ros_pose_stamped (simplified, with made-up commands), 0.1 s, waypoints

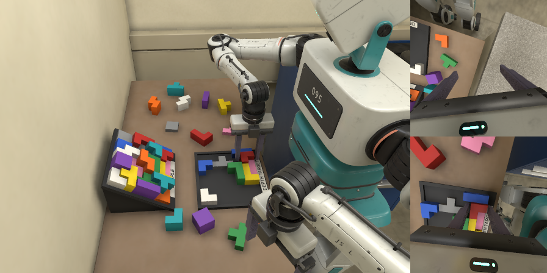R 254 -127 35, 0 0 -100, -100 10 0, 55. L 329 282 138, 0 0 -100, -34 94 0, 128. Base. Camera 526 560 778, -13 -73 -67, -99 17 1
right_pose: {position: {x: 0.2543, y: -0.1274, z: 0.0349}, orientation: {x: 0.672, y: -0.740, z: -0.001, w: 0.000}}
right_gripper: {position: 0.0554}
left_pose: {position: {x: 0.3292, y: 0.2818, z: 0.1384}, orientation: {x: 0.174, y: -0.985, z: -0.001, w: 0.000}}
left_gripper: {position: 0.1280}
base: {forward: 0.0000, left: 0.0000, turn_left: 0.000}

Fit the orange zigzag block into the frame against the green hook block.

right_pose: {position: {x: 0.2548, y: -0.1274, z: 0.0380}, orientation: {x: 0.672, y: -0.740, z: -0.001, w: 0.000}}
left_pose: {position: {x: 0.3294, y: 0.2820, z: 0.1383}, orientation: {x: 0.167, y: -0.986, z: 0.001, w: 0.001}}
base: {forward: -0.0001, left: 0.0000, turn_left: 0.000}
